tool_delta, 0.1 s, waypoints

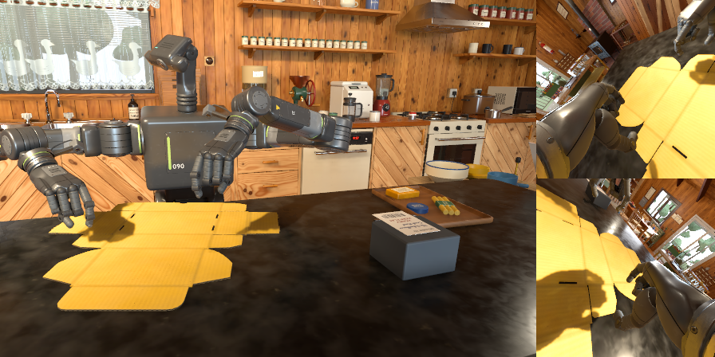R -397 303 721, 22 97 -14, 80 -26 -54, 42, tips 14 8 118, 15 85 119, 6 43 74, -10 40 66, -21 39 59. L -119 233 735, -11 99 -13, 44 16 88, 42, tips 14 -8 118, 15 -85 119, 6 -43 74, -10 -40 66, -21 -39 59. Base. Camera 353, 0 27 96, 100 -1 0

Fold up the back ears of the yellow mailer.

R500500500500500501501t500500500i500500500m500500500r500500500l500500500 L483505501503503519501t500500500i500500500m500500500r500500500l500500500 B500500500
